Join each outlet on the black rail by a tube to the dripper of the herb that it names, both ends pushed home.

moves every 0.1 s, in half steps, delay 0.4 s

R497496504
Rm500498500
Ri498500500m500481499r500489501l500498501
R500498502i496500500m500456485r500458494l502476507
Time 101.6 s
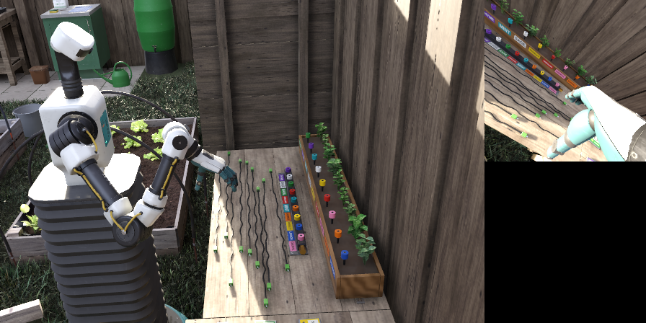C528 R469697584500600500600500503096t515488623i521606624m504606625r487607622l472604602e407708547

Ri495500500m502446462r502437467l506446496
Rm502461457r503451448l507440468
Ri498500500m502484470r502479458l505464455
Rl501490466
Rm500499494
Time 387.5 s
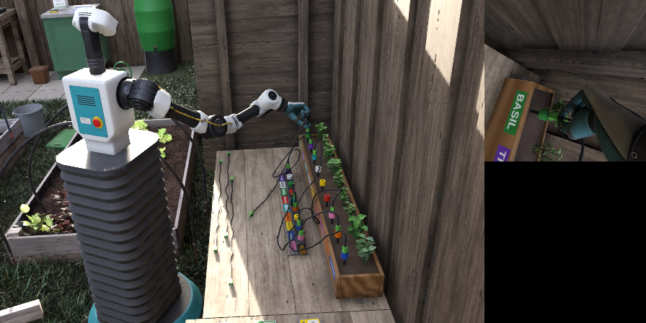C528 R564726757562565456558500581000t515537625i516556626m506544574r490540566l478539559e459700709

R495508493t502521492i504479491m500500497l501501497
R495510493t502521492i504478491m500500497r500500497
Rt503521492m500500497r500500497l501500498
Ri504477490m500500497r500500497l500500498
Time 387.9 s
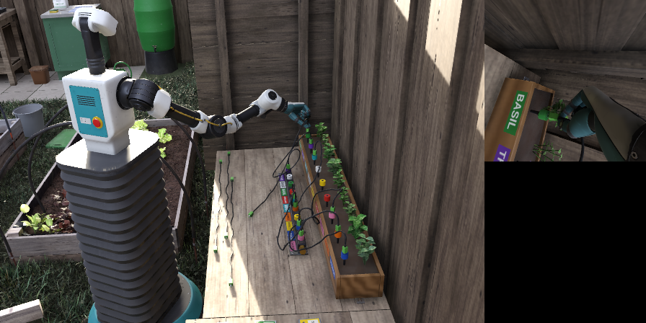C528 R564726757562565456558500581000t515538625i516554626m506544573r490541565l479539558e459700709

Rm500500497r500500497l500500498
R497508495498500502500m500500497l500500498
Rm500500497r500501497l500501498
hold
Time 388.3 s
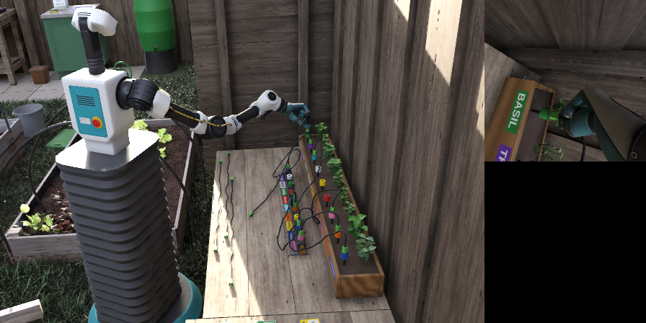C528 R564726756563564456558499581000t514540624i516555626m506544569r490540561l479540555e459701708

R496510497m500501497l500501498
R495520495r500501499
R493528494
R491538492
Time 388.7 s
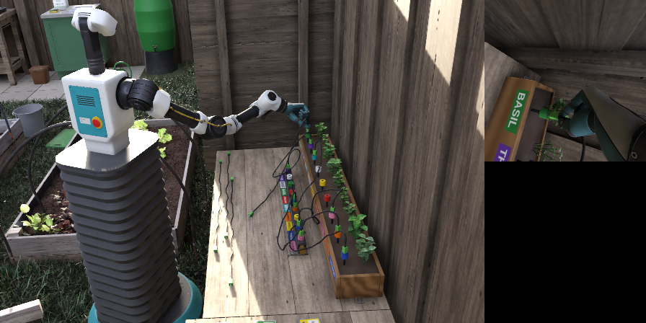C528 R564726756563564456558500581000t515540624i517555626m506544565r490541558l478541552e459701708

R491546492r500501499
R493544493
R493546494
R493548494
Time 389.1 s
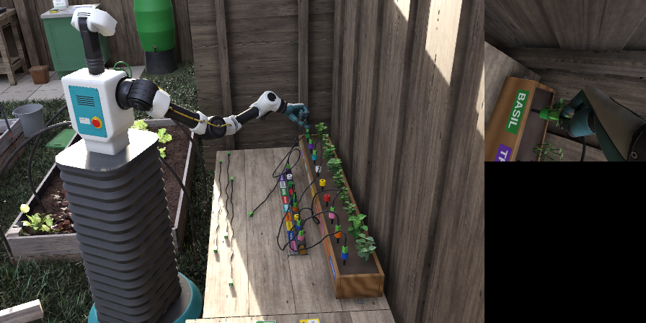C528 R563727756563564456558499582000t514540624i517555627m506545563r490542557l478541551e458701708

hold
R493548494
hold
hold
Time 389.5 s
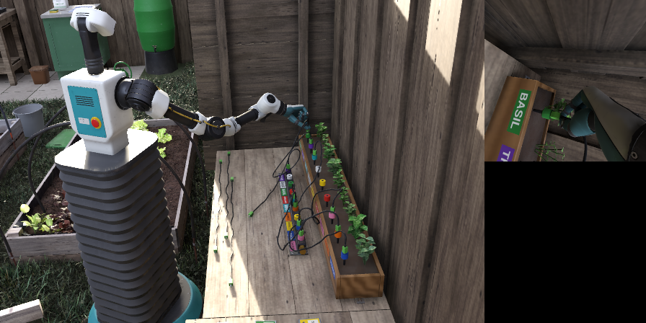C528 R564728756565563457558497582000t512541624i516556627m506545563r490542556l478541551e458702708

R495530497
R496514497
R498502500
R498494500
R496488499
R496482499
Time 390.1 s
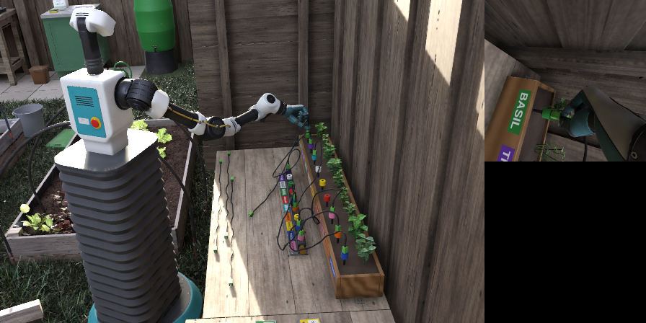C528 R564727756564564456558498582000t513541624i516556627m506545563r490542556l478541551e458701708

hold
hold
R494486501
hold
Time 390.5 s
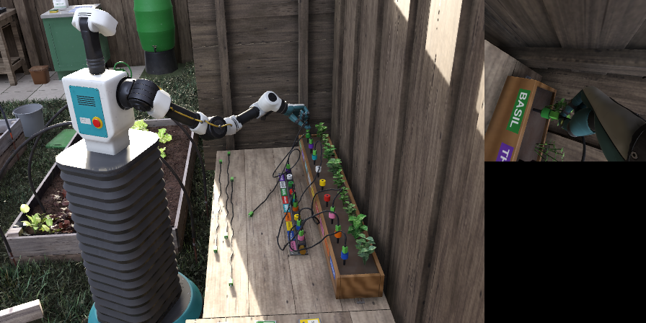C528 R564727756562565455558500581000t515540624i517555627m506545563r490542556l478541551e459701708

hold
R496492499t501517493i502479491m500500501l500500501
R498496500t501506497i501491496m500499505r500500503l501499503
R496496501t500493500i499505499m500499509r500498508l501498507
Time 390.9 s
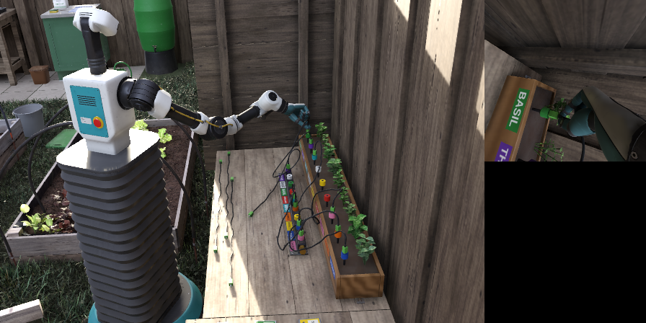C528 R564726756562565455558501581000t516540624i517555627m506545563r490542556l478541551e459701708

R491494502t499489500i498510499m500501507l500499504
R477490512500498500500t499489500i498512499m500500506r500499503
R461488522500496500500t499494500i497507500r500500502l500500502
R442474535500492500500i499502500r500500502
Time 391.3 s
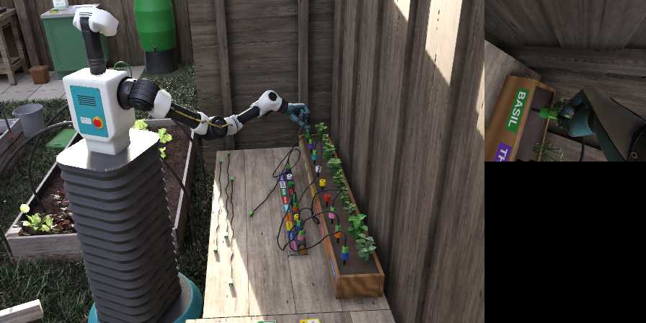C528 R564726756562564455558500581000t516539624i518555626m506544566r490542558l478541553e459701708

R429456538500488500500i499500500
R424438529502486502500t500501500r500500502l501500501
R422434512502488502500
R417458487503496505500l500500501
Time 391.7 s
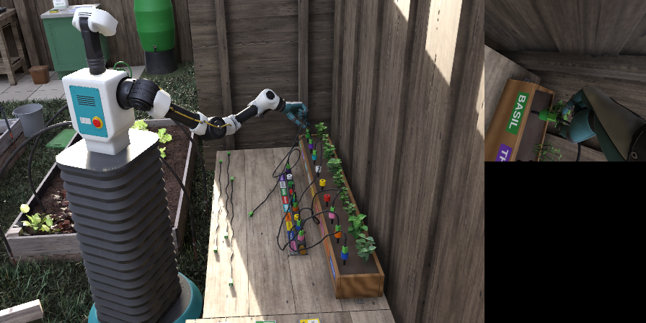C528 R559724759563564457556500583011t515528624i515565625m506544574r490541564l478540557e456704708

R409494467507506507500
R407522454508514510500
R408534452508516512500
R412538453506518511500
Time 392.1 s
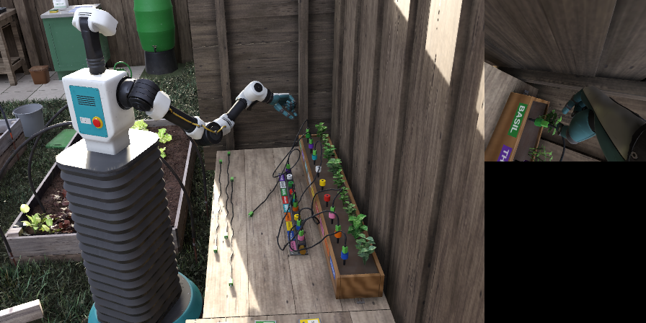C528 R544713764566565463549499587011t515529624i515565625m506544574r490540566l479540559e452709705

R418536454506518509500
R432528462505514507500
R452520474503510507500
R474510486501506504500
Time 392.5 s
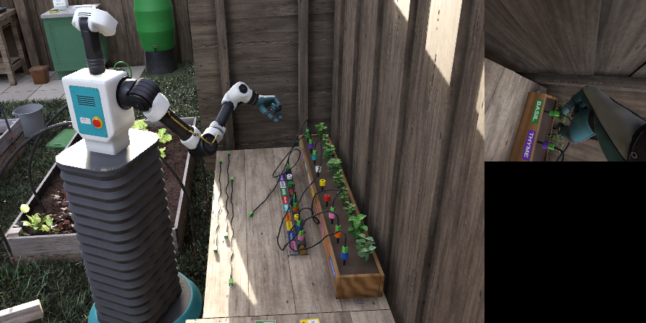C528 R526718756559571462556498583010t515529624i515565625m506544574r490541566l478540559e445718694

hold
hold
R498498500
hold
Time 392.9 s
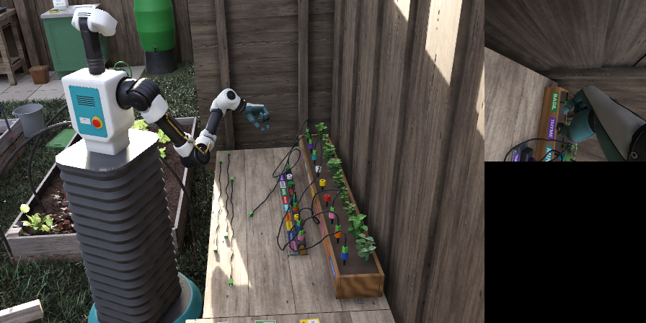C528 R514723749552575460563498578010t515529624i515565625m506544574r490541566l478540559e439723689

hold
hold
hold
R498498502
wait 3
B501500498
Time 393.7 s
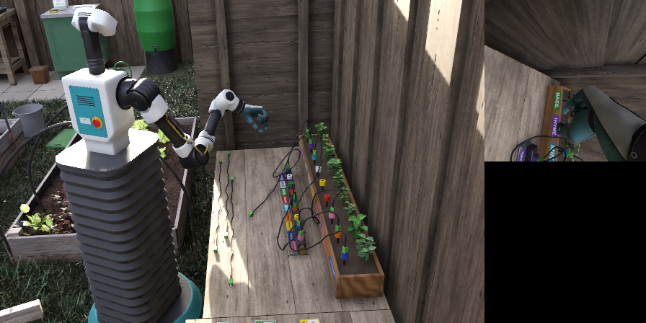C528 R513724749551576459563499577010t515529624i515565625m506544574r490541566l478540559e439723689

B502502492
B505504483
B508506474
B511508464
B513509456
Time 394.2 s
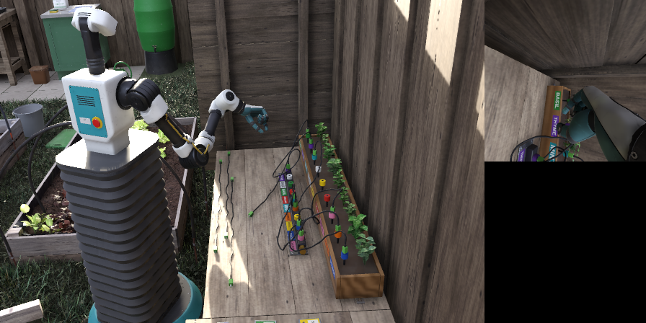C528 R514724747551576458565499576010t515529624i515565625m506544574r490541566l478540559e439723689

B516511449
B518512441
B520513435
B522514429
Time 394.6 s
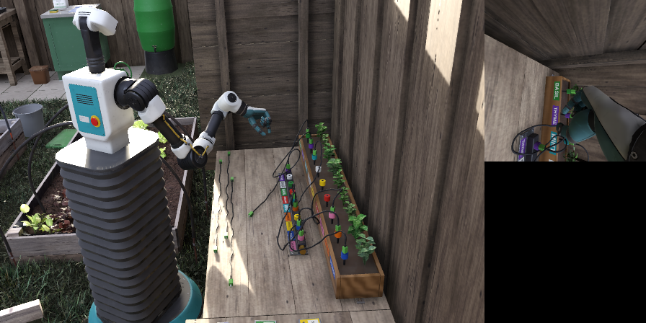C528 R517724737547575454571499570010t515529624i515565625m506544574r490541566l478540559e437723686

B523515425
B524516420
B526517417
B526517416
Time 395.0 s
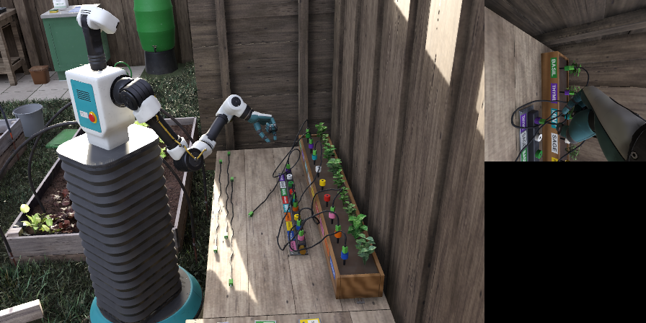C528 R521724717537576446583499556010t515529624i515565625m506544574r490541566l478540559e433723681

B526517417
B526517416
R498498500 B526516417
B524515421
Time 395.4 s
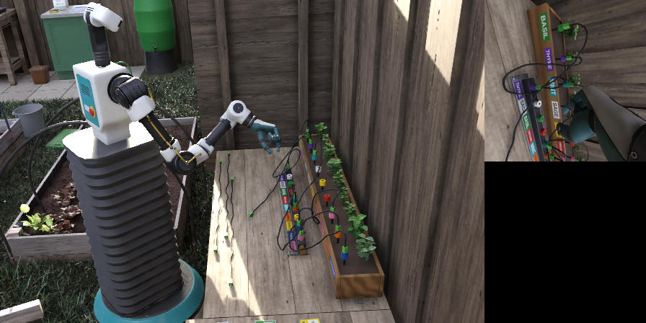C528 R521724690523576439594499534010t515529624i515565625m506544574r490541566l478540559e427723676

B524515424
B522515429
B520514433
B518512440
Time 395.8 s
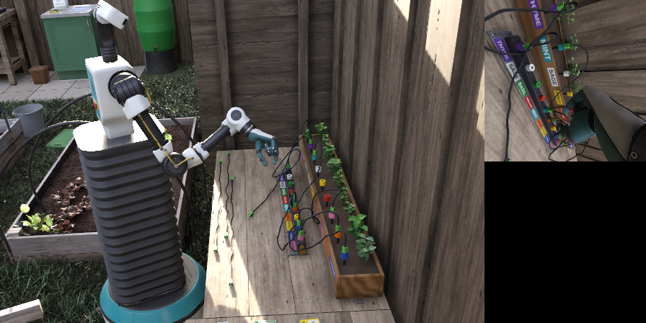C528 R514724663508576435599499510010t515529624i515565625m506544574r490541566l478540559e419723673

B517511446
B514510455
B511508463
B508506472
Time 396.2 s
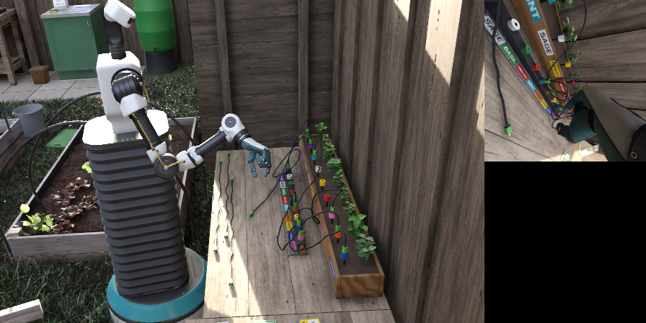C528 R504724643495576435600499490010t515529624i515565625m506544574r490541566l478540559e413723671

B505504481
B503502491
hold
hold
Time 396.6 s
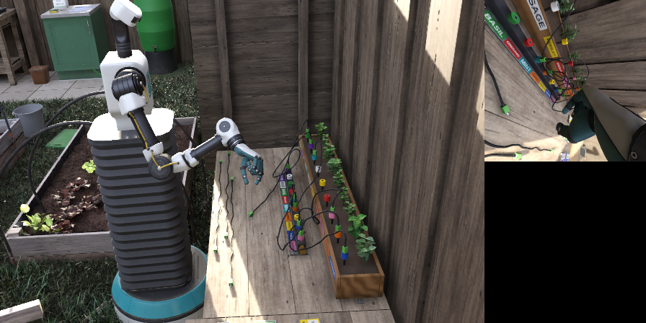C528 R496724633487576436598499479010t515529624i515565625m506544574r490541566l478540559e409723671

hold
hold
R501510515504506499500
R505526526509514498500
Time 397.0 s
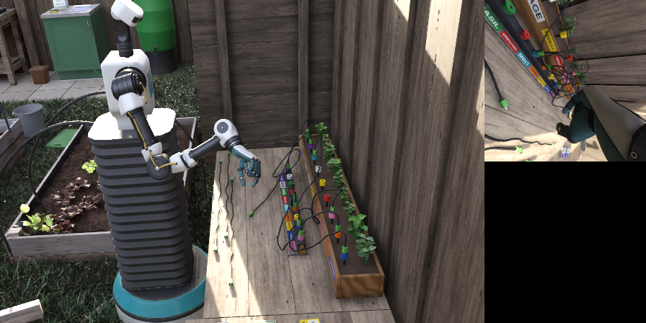C528 R495724631486576436597499478010t515529624i515565625m506544574r490541566l478540559e408723671

R510548541513524497500
R513562548515528495500
R510582541515526495500
R503588523513522495500
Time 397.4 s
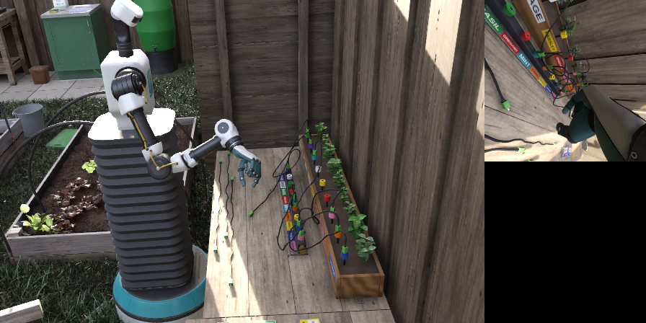C528 R495728635483578440596499471010t515529624i515565625m506544574r490541566l478540559e410724675

R495578505509514498500
R491556496
R493528494
hold
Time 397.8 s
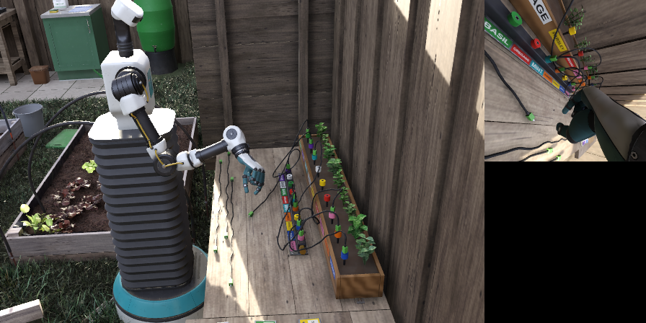C528 R497743642476584451590500456010t515529624i515565625m506544574r490541566l478540559e412726685

hold
hold
hold
R500510502
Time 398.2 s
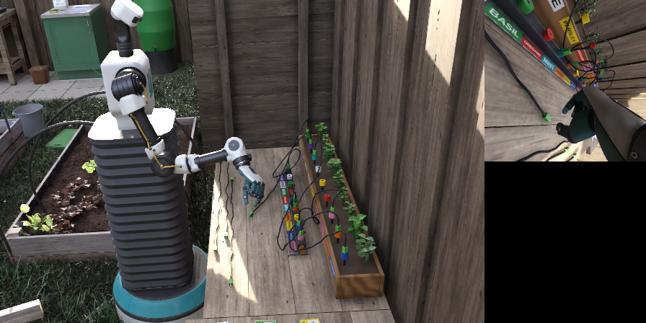C528 R496751641475585453589500454010t515529624i515565625m506544574r490541566l478540559e409726685

R500524502
R499536504
R499540504
R498536502
R496524499500502498500
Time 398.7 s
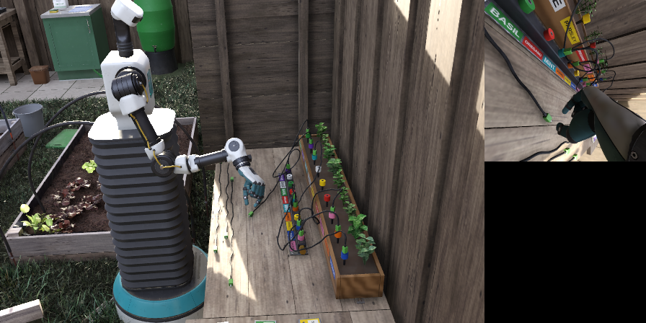C528 R496754641475585453589500454010t515529624i515565625m506544574r490541566l478540559e409727685

R496510499
hold
hold
R500496502
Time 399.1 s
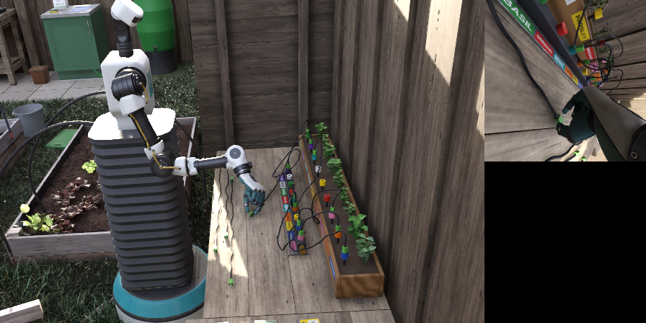C528 R496761641475585453589500454010t515529624i515565625m506544574r490541566l478540559e408727686

hold
hold
hold
R500496500
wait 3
R498496502t500504500i500496500
hold
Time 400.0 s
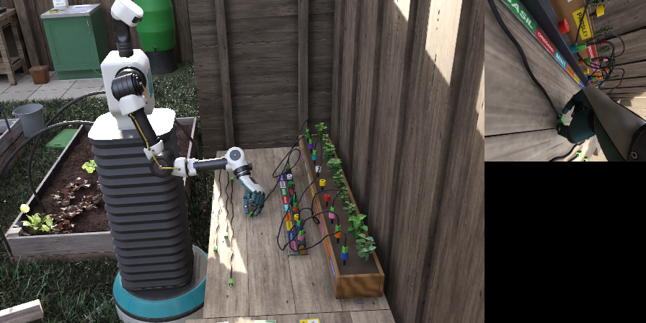C528 R496762640476585453588500453010t515529624i515565625m506544574r490541566l478540559e408727685

R498496500t500504500i500496500
Rt500504500i500496500
Ri500496500
Rt500504500i501496500
Rt501505498i501495498r500500499
R498492502t502515494i503485494m500500498r500500497l501500498
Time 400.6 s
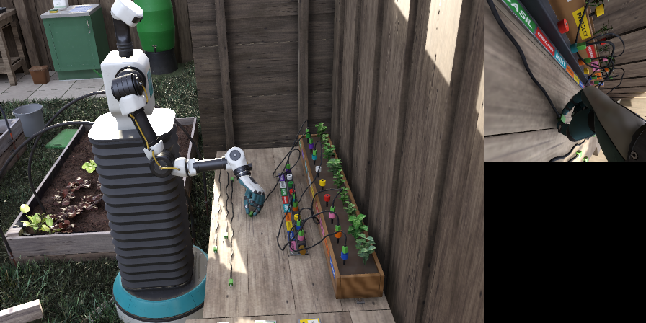C528 R496762640475585453588500453004t515533624i515561625m506544574r490541566l478540559e408727685

R499476504t503525489i504476489m500500497
R501452506t503526489i504475488m500500497r500500497l501500497
R509422516m500500497r500500497
R517406528505500497500m500500497r500500497l500500498
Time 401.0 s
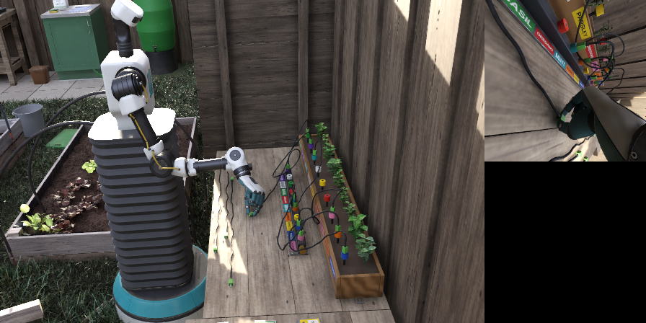C528 R496762640476585453588500453001t515535624i516559625m506544574r490541566l478540559e408727685

R528412534514502491500m500500497r500500497l500500498
R533432536524506484500m500500497r500500497l500500498
R534452532531506480500
R533462527533506476500t506524490m500500497r500501497l500501498
